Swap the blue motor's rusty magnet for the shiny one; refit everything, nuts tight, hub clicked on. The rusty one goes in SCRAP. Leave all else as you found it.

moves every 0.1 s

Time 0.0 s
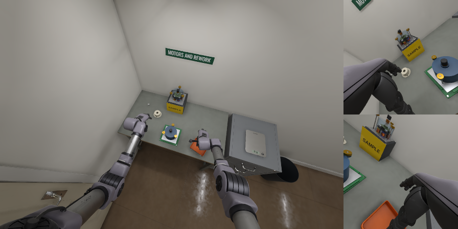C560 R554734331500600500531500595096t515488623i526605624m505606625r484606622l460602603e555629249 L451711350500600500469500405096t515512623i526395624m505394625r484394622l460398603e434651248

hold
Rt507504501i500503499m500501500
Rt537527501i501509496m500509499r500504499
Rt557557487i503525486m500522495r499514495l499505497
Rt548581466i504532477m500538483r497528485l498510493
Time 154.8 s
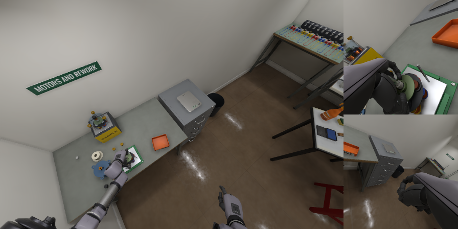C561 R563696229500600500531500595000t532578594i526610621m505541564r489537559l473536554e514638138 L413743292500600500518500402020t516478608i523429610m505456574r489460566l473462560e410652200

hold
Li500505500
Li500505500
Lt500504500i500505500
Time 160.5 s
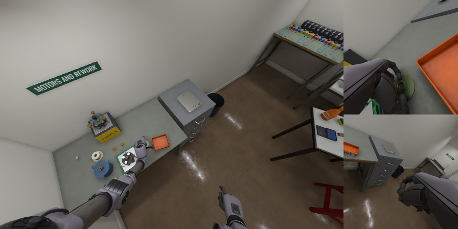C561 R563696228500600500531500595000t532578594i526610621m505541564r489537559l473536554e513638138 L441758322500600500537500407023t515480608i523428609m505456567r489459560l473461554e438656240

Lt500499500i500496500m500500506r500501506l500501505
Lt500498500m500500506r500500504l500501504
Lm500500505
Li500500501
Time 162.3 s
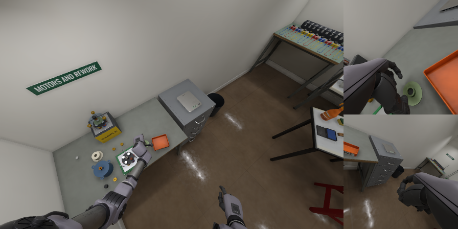C561 R563696228500600500531500595000t532578594i526610621m505541564r489537559l473536554e513638138 L441744322500600500537500407034t515485617i524418621m505455590r489460566l473463560e437658228

Lt500528510i502475508m500448543
Lt500522502i502482500m500445525
Li501492499m500466506
Lm500484500
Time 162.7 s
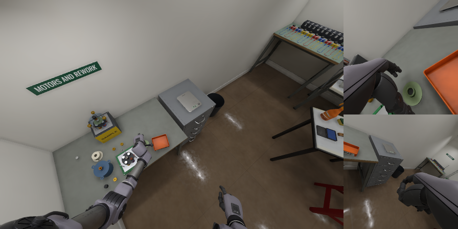C561 R563696228500600500531500595000t532578594i526610621m505541564r489537559l473536554e513638138 L441744322500600500537500407096t515511623i526394624m505398625r489460566l473463560e437658228

hold
hold
hold
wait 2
L498498497500508500500t500495501i500504501m500501500
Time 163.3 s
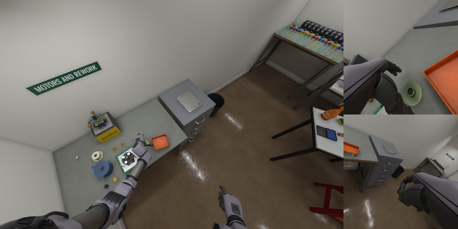C561 R563696229500600500531500595000t532578594i526610621m505541564r489537559l473536554e513638138 L441744322500600500536500407096t515512623i526394624m505393626r489460566l473463560e437658228

L494495493500518500500t500491502i499507502m500504500
L489492488500528500500t500488501i499509501m500508500
L486490487500535500500t500488501i499510500m500510500
L486489486500539500500t500489500i499510500m500511500
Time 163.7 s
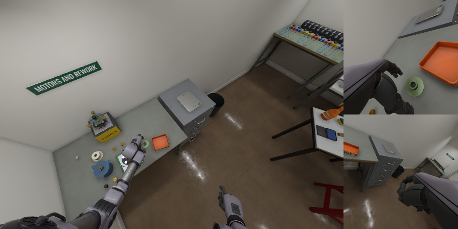C561 R563696228500600500531500595000t532578594i526610621m505541564r489537559l473536554e514638138 L436741317500600500495500400077t515498625i525407626m505403625r489460566l473463560e428658221

L486489486500541500500t500490500i499509500m500510500
L486489484500543500500t500489500i499510500m500510500
L485487483500546499500t500489500i499510500m500511500
L484486481499550499500t500490500i499510500m500511500
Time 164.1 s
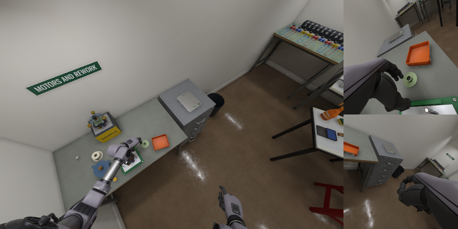C561 R563696228500600500531500595000t532578594i526610621m505541564r489537559l473536554e514638138 L430736310499600501437500422051t515484625i524420626m505417626r489460566l473463560e410654219

L483485481499553499500t500491500i499510500m500511500
L482485481499553499500t500491500i499510500m500511500
L482485481499553499500t500490500m500511500
L481485481499553500500t500496500i499507500
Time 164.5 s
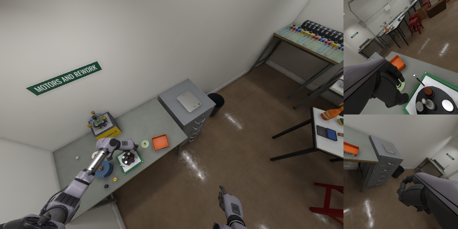C561 R562696229500600500531500595000t532578594i526610621m505541564r489537559l473536554e514638138 L423730302500600501401500485027t515473625i522431626m505431626r489460566l473463560e394647228

L482486481498552500500t500496500i499506500m500505500
L482486481498552500500t500498499i500503499m500502499
L482486481498550500500t501492498i500504499m500504499r500500499l500500499
L483488483499546501500t500499500i500501500m500501500r500501500l500499500
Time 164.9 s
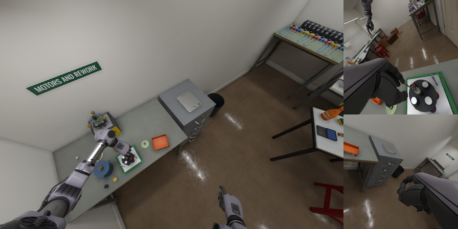C561 R563696229500600500531500595000t532578594i526610621m505541564r489537559l473536554e514638138 L416724295501600501416500554017t516468624i522437625m505436625r489460566l473463559e394646236

L487491487499535501500t500497499i500503499m500502499r500500499l500500499
L492494492498523501500t500494498i500504499m500503499r500500497l500500498
L495497496498511501500t500502500i500499500m500500501r500500501l500500501
Lm500499501l500500501
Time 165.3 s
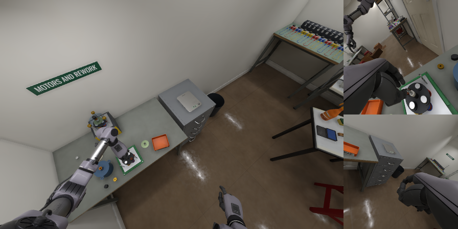C561 R563696229500600500531500595000t532578594i526610621m505541564r489537559l473536554e513638138 L413722292501600500435500576014t515467623i522438625m505437625r489460565l473462559e397647238

Lr500500502
L500500500
Lt500501501
hold
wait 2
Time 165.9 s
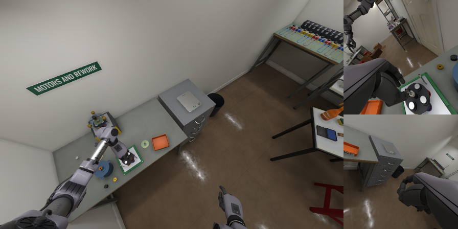C561 R563696228500600500531500595000t532578594i526610621m505541564r489537559l473536554e513638138 L413722291500600500435500576019t515470625i522436625m505436625r489460566l473462559e397647238

L500508500
L500516499
L501518499501500500500
L500514499
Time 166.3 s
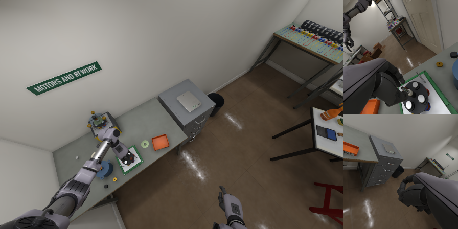C561 R563696228500600500531500595000t532578594i526610621m505541564r489537559l473536554e513638138 L413727291500600500434500576019t515470625i522436625m505436625r489460566l473462559e400648239

L500509500
hold
hold
hold
Lt500497500i500501500m500502500
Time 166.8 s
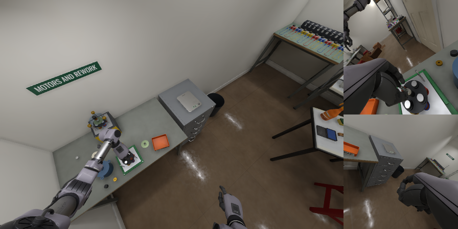C561 R563696228500600500531500595000t532578594i526610621m505541564r489537559l473536554e514638138 L413729291500600500435500576019t515470625i522436625m505436625r489460566l473462559e401649239

Lt500494500i500504500m500505500
Lt500494500
Lt500494500i500504500m500505500
Lt500495500i500504500m500505500
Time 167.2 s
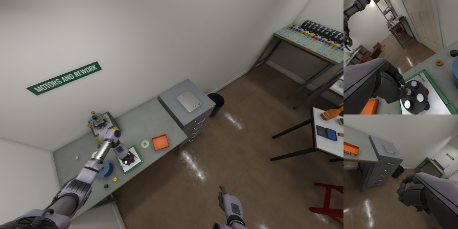C561 R563696228500600500531500595000t532578594i526610621m505541564r489537559l473536554e513638138 L413729291500600500435500576008t515464625i522440625m505441625r489460566l473462559e401649239

Lt500495500i500504500m500505500
Lt500494500i500505500m500505500
Lt500498499i500505500m500505500
Lt500497499i500501500m500501500
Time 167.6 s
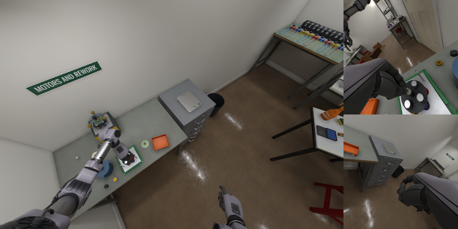C561 R563696229500600500531500595000t532578594i526610621m505541564r489537559l473536554e514638138 L413729291500600500435500576001t515461625i521445626m505446626r489460566l473462559e401649239

Lt501491497i500502499m500502498r500500499l500500499
Lt501485495i500504498m500504497r500500497l500500497
Lt501485494i500506497m500506496
Lt501487495i499507497m500506497r500500497l500500498
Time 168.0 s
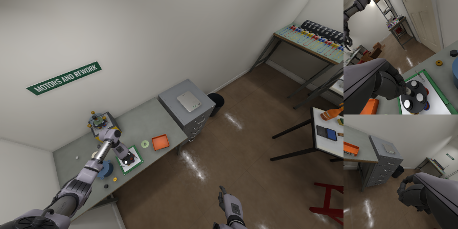C561 R563696228500600500531500595000t532578594i526610621m505541564r489537559l473536554e513638138 L413729291500600500435500576000t515458624i521444625m505447625r489460564l473462557e401649239

Li499508497r500500497l500500498
Lt501488496r500500497l500500498
Lr500500497l500500498
L500500500500499500500
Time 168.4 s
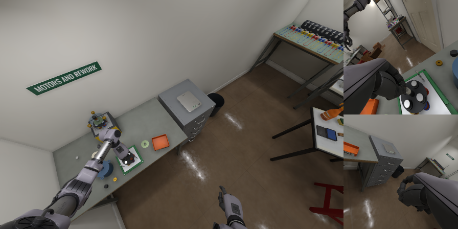C561 R563696228500600500531500595000t532578594i526610621m505541564r489537559l473536554e513638138 L413729291500600500435500576000t515458624i521444625m505447625r489460560l473462554e401649239

L500500500500494500500r500499497l500499498
L500499500500487500500
L500500500500480500500
L500500499500475500500i499509497m500503499r500499499l500499498
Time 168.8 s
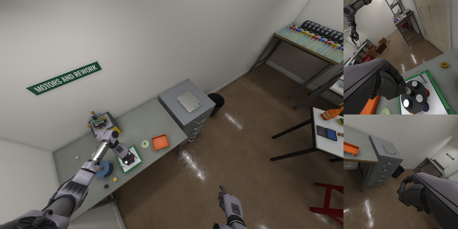C561 R563696228500600500531500595000t532578594i526610621m505541564r489537559l473536554e514638138 L414729291500600500423500564000t515457624i521444625m505449624r488459557l473461553e397647237

L499500499500471500500
L499500499500467500500
L500500500500464499500r500499499l500499500
L500500499501461499500i499507498m500504498l500499500
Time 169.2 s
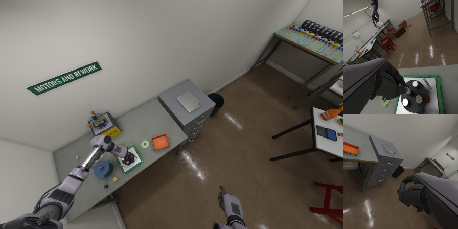C561 R563696229500600500531500595000t532578594i526610621m505541564r489537559l473536554e514638138 L413729291499600499403499524000t514457624i521444625m505448625r488458556l472460551e388643230

L500500499501460500500
L501500499501461500500
L501500500501463500500
L500500499501465500500
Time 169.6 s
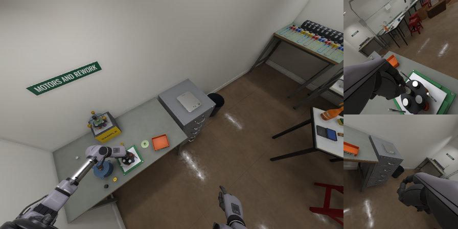C561 R563696228500600500531500595000t532578594i526610621m505541564r489537559l473536554e514638138 L414729291499600499405499469000t514457624i521444626m505449624r488457556l472460551e381639218

L501500499501468499500
L501500500501471499500
L501500500501478500500
L501500500500483501500
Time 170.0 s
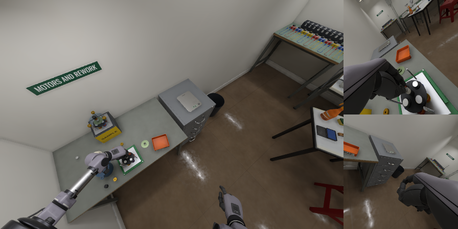C561 R563696228500600500531500595000t532578594i526610621m505541564r489537559l473536554e514638138 L414729291500600500425500434000t514457624i521444626m505449624r488457556l472460551e382639208

L500500500500491501500
hold
hold
L500500500500500500500
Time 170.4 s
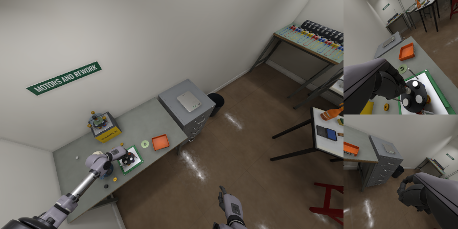C561 R563696229500600500531500595000t532578594i526610621m505541564r489537559l473536554e514638138 L414729291500600500431500428000t514457624i521444626m505449624r488457556l472460551e384639206

hold
hold
L500500500500494500500
L500500500500489500500
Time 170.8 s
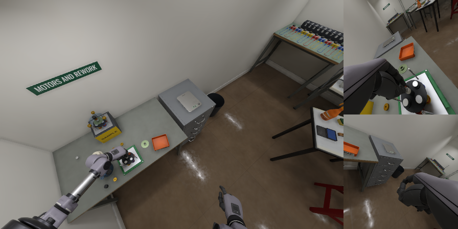C561 R562696229500600500531500595000t532578594i526610621m505541564r489537559l473536554e514638138 L414729291500600499433500426000t514457624i521444626m505449624r488457556l472460551e384640206

L501500499500486500500
L500500500500487500500
L500500500501492500500
hold
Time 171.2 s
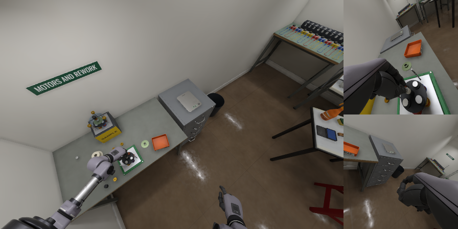C561 R563696228500600500531500595000t532578594i526610621m505541564r489537559l473536554e513638138 L414729291500600500446500416000t514457624i521444626m505449624r488457556l472460551e387641202

hold
hold
hold
Lt502490496i500506497m500502498r500500501
Lt501499499i500500499m500496500r500501504l500502503
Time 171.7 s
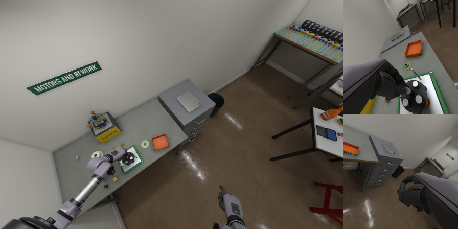C561 R563696228500600500531500595000t532578594i526610621m505541564r489537559l473536554e513638138 L414729291500600500446500416000t514457624i521444626m505448624r488458556l472460551e387641202

Lt501509500i501494500m500490501r500500507l501503506
Lt500513500i501493500m500489501r500502508l500501505
Lt500512501i501494500m500489502r500502506l500501505
Lm500492501
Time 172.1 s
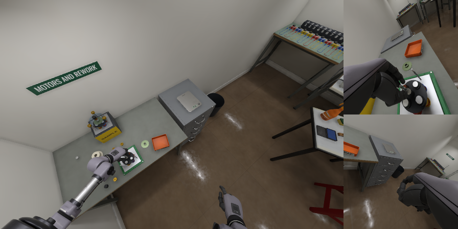C561 R563696228500600500531500595000t532578594i526610621m505541564r489537559l473536554e514638138 L414729291500600500446500416019t515469624i522436626m505436626r489460565l473462558e387641202

Lt500502500i500499500m500498500
Lm500501500l500500501
Li500501500m500502500
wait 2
L500499500
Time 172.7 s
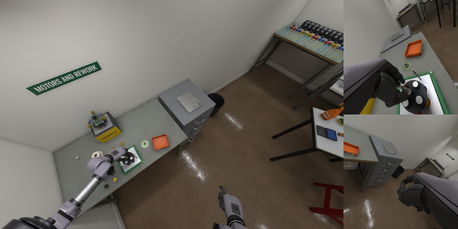C561 R563696228500600500531500595000t532578594i526610621m505541564r489537559l473536554e513638138 L414729291500600500446500416019t515470624i522436626m505436626r489460566l473463559e387641202

L500496500
L500491500
L500487500
L500486500
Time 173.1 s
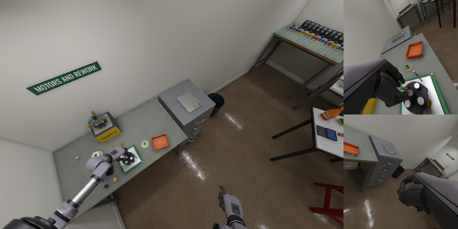C561 R563696228500600500531500595000t532578594i526610621m505541564r489537559l473536554e514638138 L414725291500600500446500416019t515470624i522436626m505436626r489460566l473463559e385639201

L500489500
hold
hold
hold
Lt500501501i500498501m500501499
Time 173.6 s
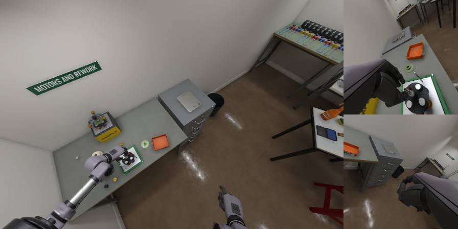C561 R563696228500600500531500595000t532578594i526610621m505541564r489537559l473536554e514638138 L414723291500600500446500416019t515470624i522436626m505436625r489460566l473463559e384638201

Lt500510502i501488502m500508494
Lt500524502i503474502m500519477
Lt500535499i503466499m500517463
Lt500531497i503473497m500508462
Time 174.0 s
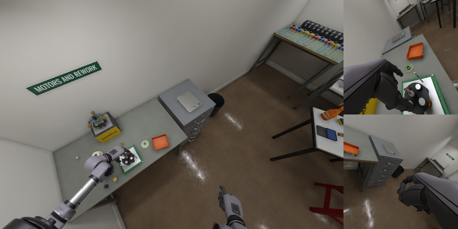C561 R563696228500600500531500595000t532578594i526610621m505541564r489537559l473536554e513638138 L414723291500600500446500416055t515500626i525404627m505456593r489460566l473463559e384638201

Lm500503477
hold
Lm500501495
Lm500499496
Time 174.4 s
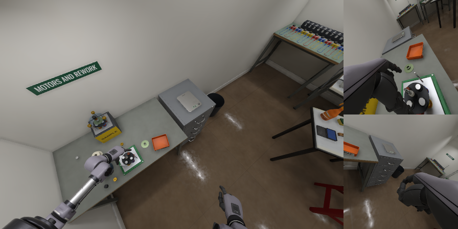C561 R563696228500600500531500595000t532578594i526610621m505541564r489537559l473536554e513638138 L414723291500600500446500416070t515512623i526395625m505457576r489460566l473463559e384638201

B501500503
B503502511
B505504523
B508506537
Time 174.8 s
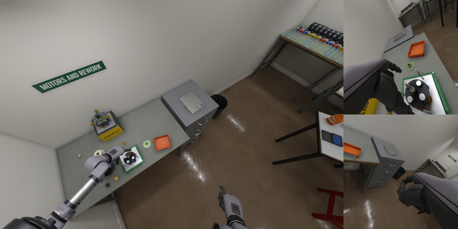C560 R561692236500600500530500595000t532578594i526610621m505541564r489537559l473536554e513634144 L412719296500600500448500415071t515512623i526395625m505456574r489460566l473463559e383634206

B511508550
B514510560
B516512569
B517512574
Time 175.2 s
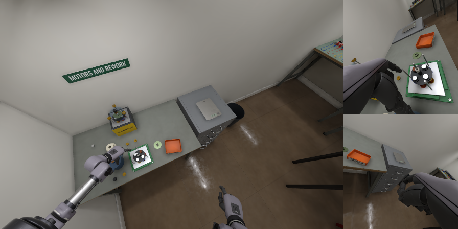C560 R564693235500600500528500596000t532578594i526610621m505541564r489537559l473536554e517635141 L414720293500600500449500414071t515512623i526395625m505456574r489460566l473463559e387635204

B518513580
B518513579
B518514579
B517513574
